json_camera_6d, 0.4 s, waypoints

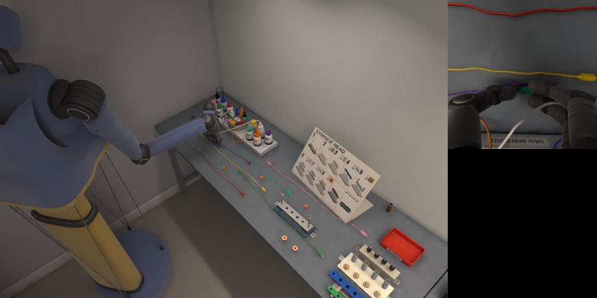R -61 -61 2042, 10 70 71, -60 -53 60, 19, tips 0 -22 159, 15 20 160, -15 20 160. Base. Camera 1402, -10 -71 -70
{"arm": {"position": [-0.061, -0.061, 2.042], "rotation": [-0.797, 0.483, -0.363, -0.596, -0.531, 0.602], "gripper": 0.019, "thumb": [0.000, -0.022, 0.159], "index": [0.015, 0.020, 0.160], "middle": [-0.015, 0.020, 0.160]}, "base": [0.000, 0.000, 0.000]}

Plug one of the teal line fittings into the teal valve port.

{"arm": {"position": [-0.058, -0.078, 2.024], "rotation": [-0.415, 0.677, -0.607, -0.904, -0.232, 0.359], "gripper": 0.020, "thumb": [0.000, -0.022, 0.158], "index": [0.015, 0.020, 0.160], "middle": [-0.015, 0.020, 0.160]}, "base": [0.000, 0.000, 0.000]}
